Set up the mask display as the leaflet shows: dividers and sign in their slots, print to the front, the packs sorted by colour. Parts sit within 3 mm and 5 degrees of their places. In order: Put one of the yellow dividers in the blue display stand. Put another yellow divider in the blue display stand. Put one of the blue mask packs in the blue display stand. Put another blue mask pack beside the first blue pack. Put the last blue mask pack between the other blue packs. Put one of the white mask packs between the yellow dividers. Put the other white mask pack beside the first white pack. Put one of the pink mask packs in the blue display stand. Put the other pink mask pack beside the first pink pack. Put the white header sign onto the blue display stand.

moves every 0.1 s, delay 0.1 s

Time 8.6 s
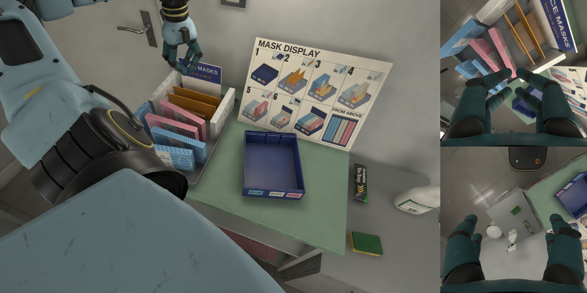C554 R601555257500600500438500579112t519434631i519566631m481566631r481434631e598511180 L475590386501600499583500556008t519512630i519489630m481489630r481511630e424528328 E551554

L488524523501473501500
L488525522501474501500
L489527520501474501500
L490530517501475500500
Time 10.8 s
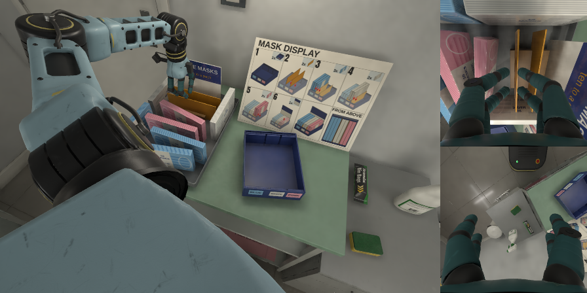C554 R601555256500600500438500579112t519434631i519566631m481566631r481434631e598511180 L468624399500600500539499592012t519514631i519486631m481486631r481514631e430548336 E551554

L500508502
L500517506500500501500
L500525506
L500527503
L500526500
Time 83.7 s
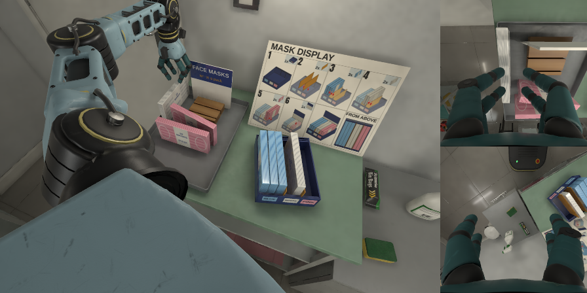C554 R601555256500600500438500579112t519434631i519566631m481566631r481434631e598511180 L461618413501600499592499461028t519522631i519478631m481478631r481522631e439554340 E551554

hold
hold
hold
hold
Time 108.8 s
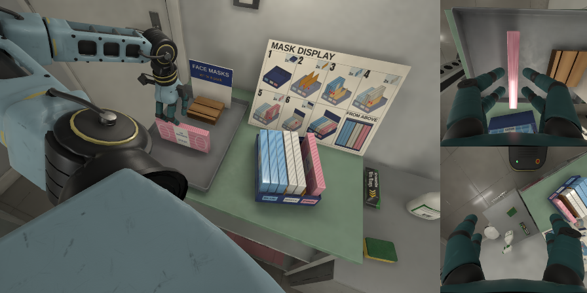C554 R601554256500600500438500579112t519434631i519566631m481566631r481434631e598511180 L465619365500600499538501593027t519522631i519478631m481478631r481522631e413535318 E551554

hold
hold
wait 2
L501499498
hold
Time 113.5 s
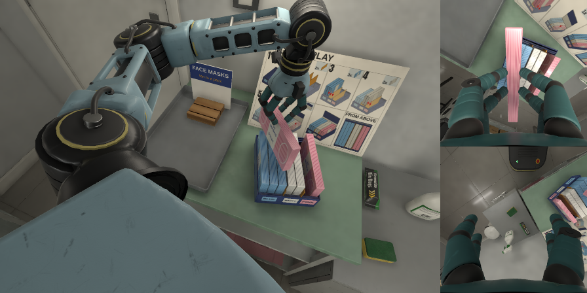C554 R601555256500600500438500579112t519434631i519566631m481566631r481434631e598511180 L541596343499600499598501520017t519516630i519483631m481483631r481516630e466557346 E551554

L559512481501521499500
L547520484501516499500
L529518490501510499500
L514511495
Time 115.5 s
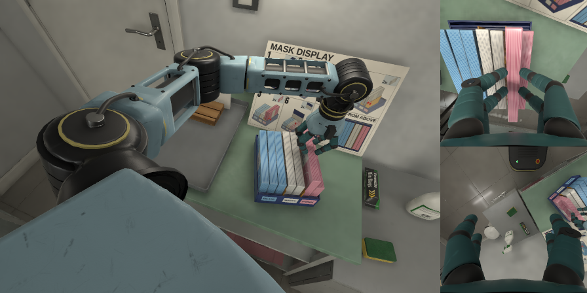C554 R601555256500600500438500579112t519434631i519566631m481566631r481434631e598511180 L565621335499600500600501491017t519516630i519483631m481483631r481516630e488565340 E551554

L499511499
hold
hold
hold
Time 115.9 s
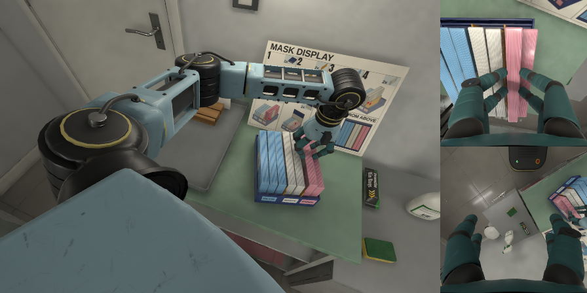C554 R601555256500600500438500579112t519434631i519566631m481566631r481434631e598511180 L565626335499600500600501491017t519516630i519483631m481483631r481516630e488567340 E551554

hold
hold
hold
L498499500
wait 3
Lt500493498i500512496m500511496r500489496
Lt500498499i500504499m500504499r500496499
Lt500501500i500499500m500499500r500501500
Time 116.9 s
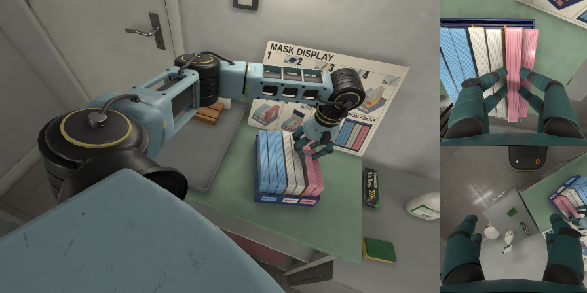C554 R601555256500600500438500579112t519434631i519566631m481566631r481434631e598511180 L564626335499600500600501491017t519516630i519483631m481483631r481516630e488567340 E551554

Lt500503500i500497500m500497500r500503500
Lt500503500i500497500m500497500r500503500
hold
Lt500502500i500498500r500502500
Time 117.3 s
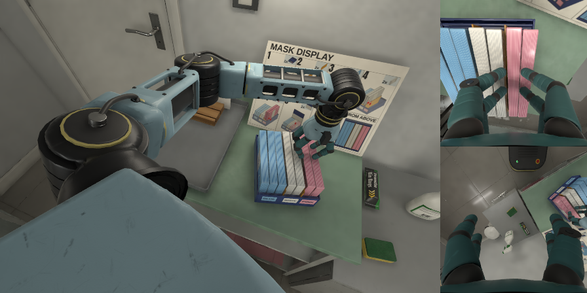C554 R601555256500600500438500579112t519434631i519566631m481566631r481434631e598511180 L564625335499600500600501491025t519520631i519479631m481479631r481520631e488567340 E551554

Lt500502500m500499500r500502500
Lm500499500
Li500499500m500499500
Lm500499500r500501500
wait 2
L497481501
L493463505500498500500t500496500i500505500m500505500r500496500
L483452517500492500500
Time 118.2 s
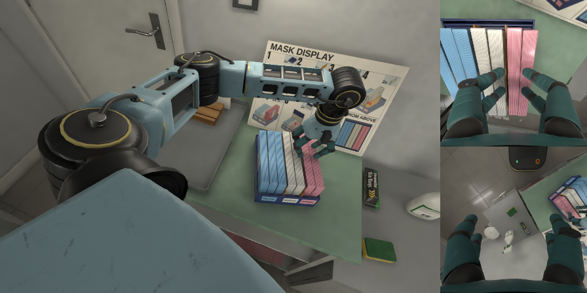C554 R601555256500600500438500579112t519434631i519566631m481566631r481434631e598511180 L564621336500600500600500491026t519521631i519479631m481479631r481521631e487566341 E551554

L472454528500485500500i500505500
L462462539500480500500t500496500i500504500m500504500r500496500
L456469545500477500500t500498500i500504499m500504499r500496499
L453476549500477501500t500498500i500502500m500502500r500497500
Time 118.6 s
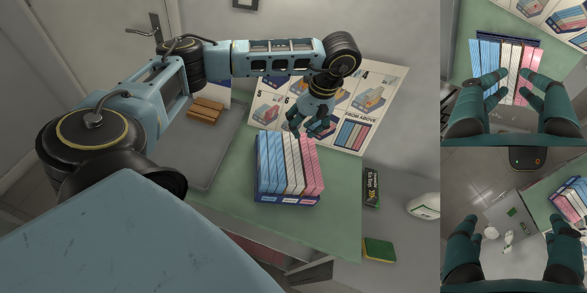C554 R601555256500600500438500579112t519434631i519566631m481566631r481434631e598511180 L556609345500600500600500506017t519517631i519484631m481484631r481517631e481561344 E551554

L451480550500476501500t500498500i500505499m500505499r500496499
L451484551500476501500t500501500i500499500m500499500r500501500
L450486551500476500500t500497499i500506498m500506498r500495498
L450488552500477500500t500500501i500498501m500498501r500501501
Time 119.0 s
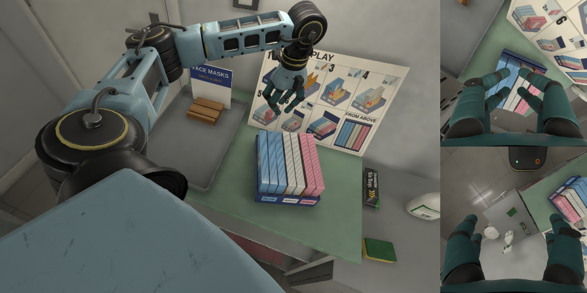C554 R601555256500600500438500579112t519434631i519566631m481566631r481434631e598511180 L539603363500600500594500535013t519515630i519487630m481486630r481514630e465557346 E551554

L450490552500477500500
L450491551500477501500t500501501
L450491551501476501500
L450491551501476501500i500499500
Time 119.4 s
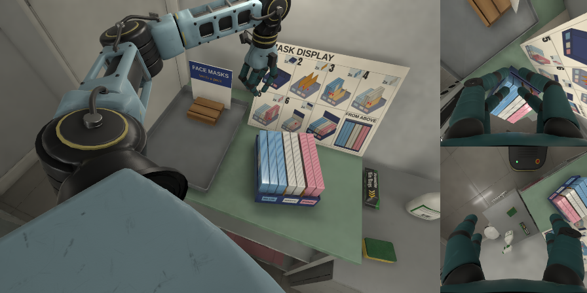C554 R601555256500600500438500579112t519434631i519566631m481566631r481434631e598511180 L524600380500600499582501558014t519515631i519485631m481485631r481515631e456554345 E551554

L451491551501476500500
L451492551501476500500
L450493551501477501500
L450495551501477501500
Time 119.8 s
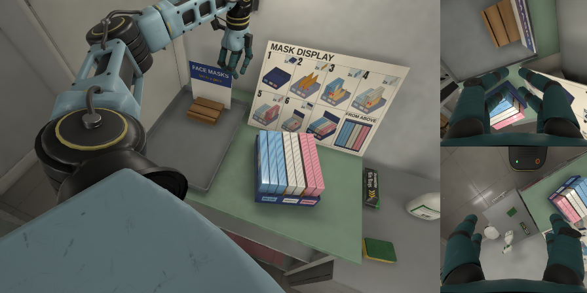C554 R601555256500600500438500579112t519434631i519566631m481566631r481434631e598511180 L510598395500600499566500575014t519515631i519485631m481485631r481515631e453553345 E551554

L451496550501477501500
L456502545501479500500
L463507538502483500500
L475507525502489501500
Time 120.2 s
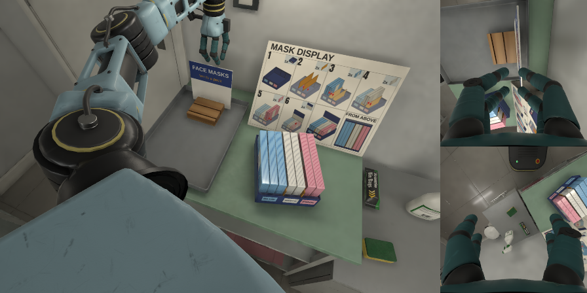C554 R601555256500600500438500579112t519434631i519566631m481566631r481434631e598511180 L494598412501600498544501590014t519515631i519485631m481485631r481515631e457551346 E551554

hold
hold
hold
hold
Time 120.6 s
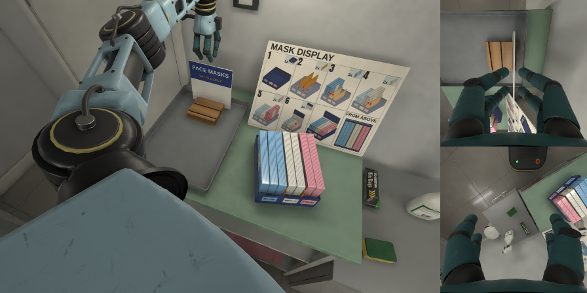C554 R601555256500600500438500579112t519434631i519566631m481566631r481434631e598511180 L491599416500600500539500592014t519515631i519485631m481485631r481515631e459551346 E551554

hold
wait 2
L501499497
hold
hold
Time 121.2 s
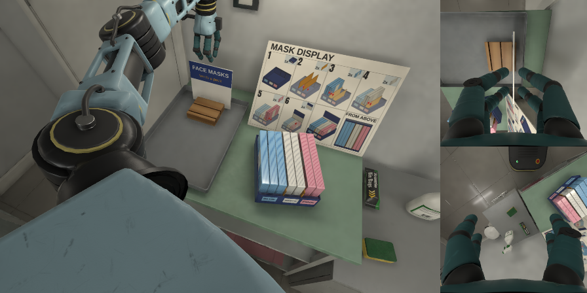C554 R601555256500600500438500579112t519434631i519566631m481566631r481434631e598511180 L491599416500600500540500592014t519515631i519485631m481485631r481515631e459551346 E551554

L500499497
hold
hold
hold
L500509499
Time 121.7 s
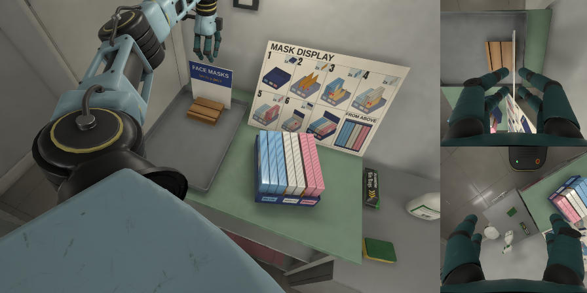C554 R601555256500600500438500579112t519434631i519566631m481566631r481434631e598511180 L491599415500600500540500592014t519515631i519485631m481485631r481515631e459551346 E551554

L500519500500499500500
L500527499
L500528499
L499527498
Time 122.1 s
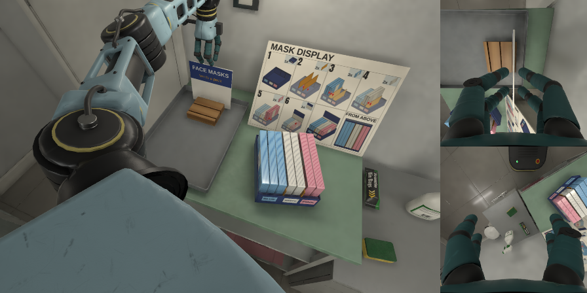C554 R601555256500600500438500579112t519434631i519566631m481566631r481434631e598511180 L491605416500600500539500592014t519515631i519485631m481485631r481515631e460554346 E551554

L499524498
L499516498
hold
hold
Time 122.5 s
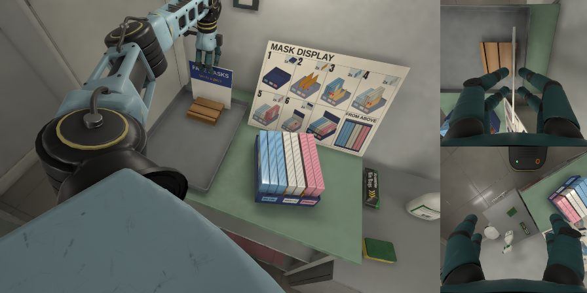C554 R601555256500600500438500579112t519434631i519566631m481566631r481434631e598511180 L491612416500600500539500592014t519515631i519485631m481485631r481515631e460556345 E551554

Lt500495500i500505500m500505500r500495500
L500499498
Lt500494500i500505500m500506500r500495500
Lt500494500i500505500m500506500r500495500
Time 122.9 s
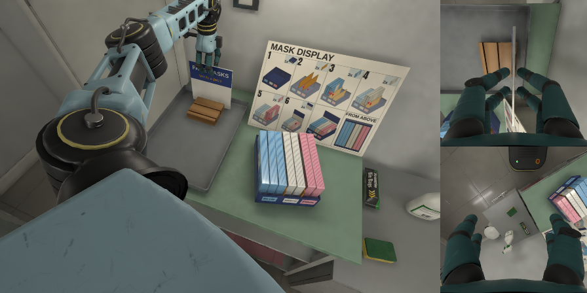C554 R601555256500600500438500579112t519434631i519566631m481566631r481434631e598511180 L491613416500600500539500592007t519511631i519488631m481489631r481511631e460556345 E551554

Lt500494500i500505500m500506500r500495500
Li500505500m500505500r500495500
Lt500494497i500508497m500508496r500493497
Lt500484491i500524486m500525485r500477487
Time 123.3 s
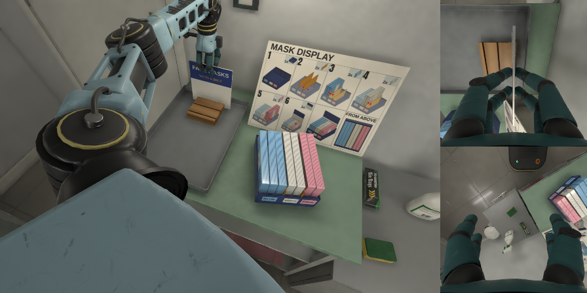C554 R601555256500600500438500579112t519434631i519566631m481566631r481434631e598511180 L491613416500600500539500592000t519507632i519492632m481492632r481508632e460556346 E551554

Lt500475483i500536472m500537471r500465473
Lt500472480i500539467m500540466r500462468
Lt500473481i500538468m500539467r500463469
Li500538469
Lt500474482
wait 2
L500479498
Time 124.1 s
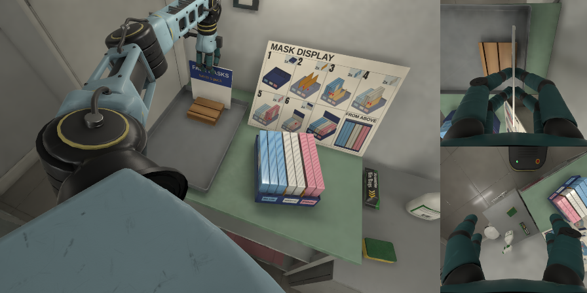C554 R601555256500600500438500579112t519434631i519566631m481566631r481434631e598511180 L491613416500600500539500592000t519505630i519493631m481494631r481506630e460556345 E551554

L501460497
L509444490500499500500
L519442481500497500500
L531449470500495500500
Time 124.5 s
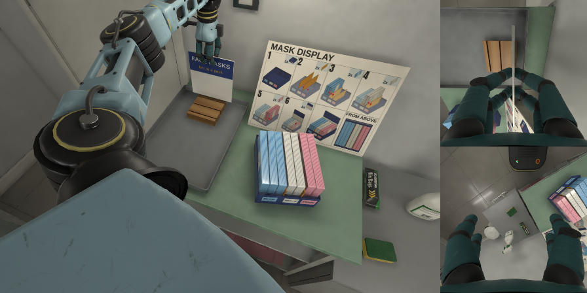C554 R601555256500600500438500579112t519434631i519566631m481566631r481434631e598511180 L493602415500600500538500592000t519505630i519493631m481494631r481506630e459553346 E551554

L541459461500493500500
L548470455500493500500
L552478451499492500500
L553484449499492500500
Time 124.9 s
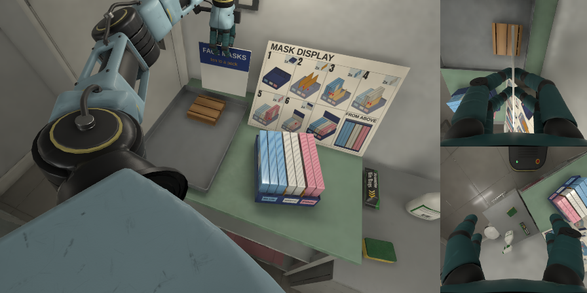C554 R601555256500600500438500579112t519434631i519566631m481566631r481434631e598511180 L507588402499600501531499595000t519505630i519493631m481494631r481506630e457550346 E551554

L554488448499492499500e514500502
L555491448499493499500e519500502
L555492448499493499500
L556493448499492500500
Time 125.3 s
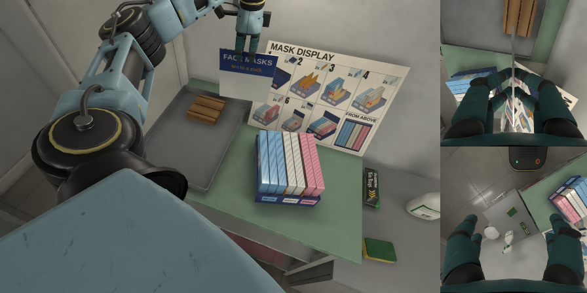C554 R601555256500600500438500579112t519434631i519566631m481566631r481434631e598511180 L524585386500600501523499597000t519505630i519493631m481494631r481506630e461550346 E551554

L556494448499492500500
L556496448499492500500e539498500
L555498449499493499500e537496498
L549504454499493499500e536497497
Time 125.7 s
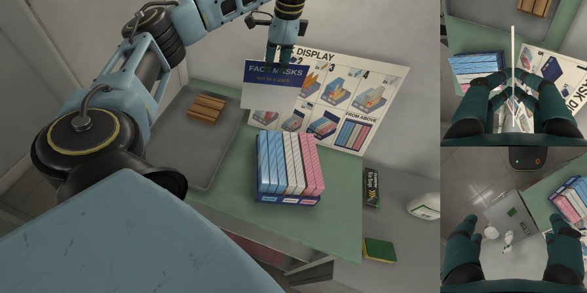C554 R601555256500600500438500579112t519434631i519566631m481566631r481434631e598511180 L539583372499600501515500599000t519505630i519493631m481494631r481506630e469550346 E551554

L541508461499494499500
L527509473
L514506485
hold
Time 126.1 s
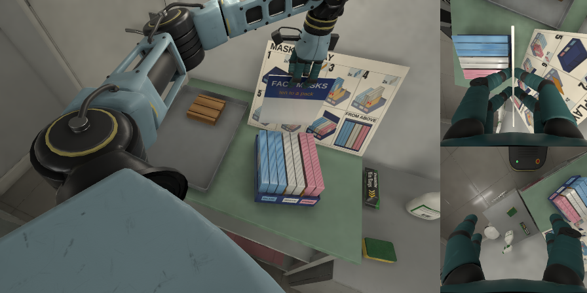C554 R601555256500600500438500579112t519434631i519566631m481566631r481434631e597511180 L552586361500600500509500600000t519505630i519493631m481494631r481506630e479550346 E551554

hold
hold
hold
hold
Lt500475483i500538468
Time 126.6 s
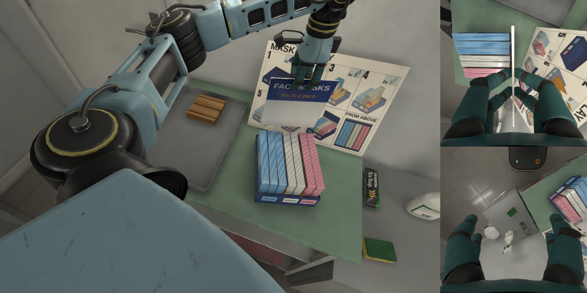C554 R601555256500600500438500579112t519434631i519566631m481566631r481434631e598511180 L553586360500600500509500600000t519505630i519493631m481494631r481506630e480550345 E551554

L499499500
hold
L498499500
hold
hold
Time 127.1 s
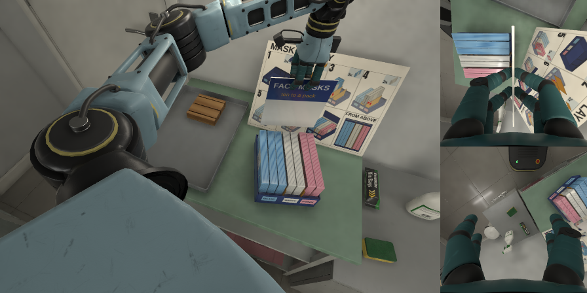C554 R601555256500600500438500579112t519434631i519566631m481566631r481434631e598511180 L552586360500600500509500600000t519505630i519493631m481494631r481506630e479550345 E551554

hold
L500515498
L500530497500501500500
L500538497
L499536497
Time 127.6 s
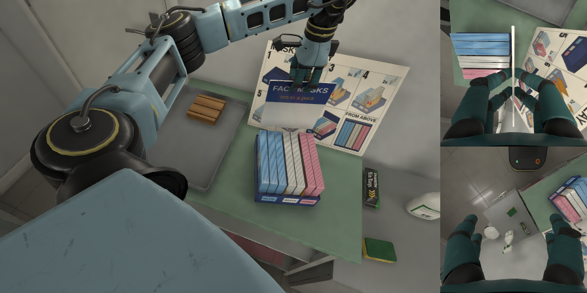C554 R601555256500600500438500579112t519434631i519566631m481566631r481434631e598511180 L553591360500600499509501600000t519505630i519493631m481494631r481506630e479553345 E551554

L499526498
L499517498
L499510498
L499508499
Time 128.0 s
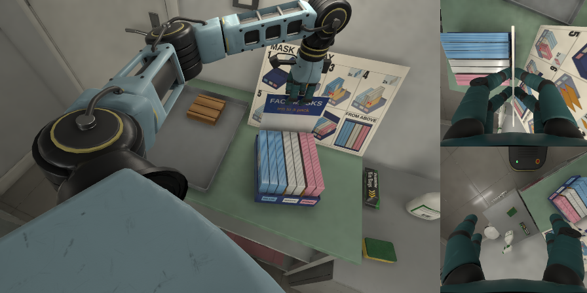C554 R601555256500600500438500579112t519434631i519566631m481566631r481434631e598511180 L553600360500600499510501600000t519505630i519493631m481494631r481506630e478556345 E551554

L499505499
hold
hold
hold
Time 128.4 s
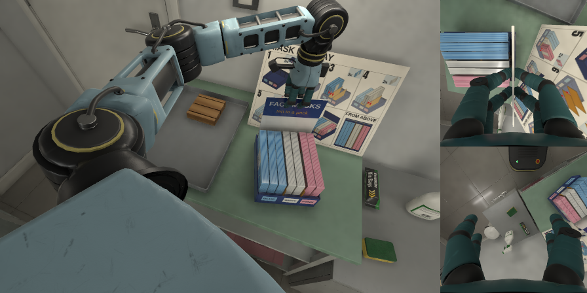C554 R601555256500600500438500579112t519434631i519566631m481566631r481434631e598511180 L553602360500600499510501600000t519505630i519493631m481494631r481506630e478556345 E551554

hold
L500512499
L500524499
L500532499
L499532499
